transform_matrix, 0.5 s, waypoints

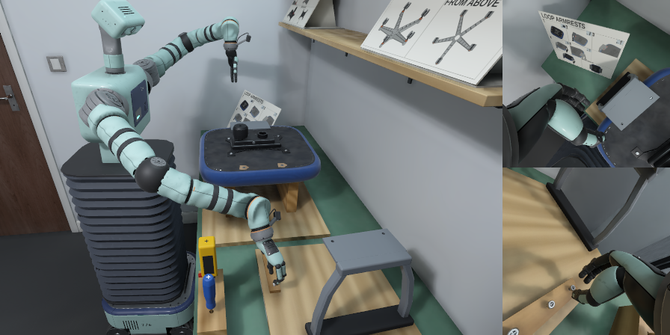R 557 -523 69, 0 0 -100, 44 -90 0, 21, tips 13 23 105, 20 57 105, 5 56 105. L 440 268 452, 6 -68 -73, 7 -73 68, 52, tips 12 -7 104, 18 -72 105, 3 -71 105. Base. Camera 472 -1149 767, 3 88 -48, 100 -3 0
right matrix: 0.898 0.439 0.001 0.557 0.439 -0.898 0.001 -0.523 0.001 -0.001 -1.000 0.069; gripper: 0.021; thumb: 0.013 0.023 0.105; index: 0.020 0.057 0.105; middle: 0.005 0.056 0.105
left matrix: 0.996 0.065 0.061 0.440 0.089 -0.732 -0.676 0.268 0.000 0.679 -0.735 0.452; gripper: 0.052; thumb: 0.012 -0.007 0.104; index: 0.018 -0.072 0.105; middle: 0.003 -0.071 0.105
base: 0.000 0.000 0.000

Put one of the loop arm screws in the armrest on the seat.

right matrix: 0.898 0.440 0.002 0.557 0.440 -0.898 0.000 -0.523 0.002 0.001 -1.000 0.039; index: 0.020 0.056 0.105
left matrix: 0.996 0.065 0.061 0.440 0.089 -0.732 -0.676 0.269 0.001 0.679 -0.735 0.452
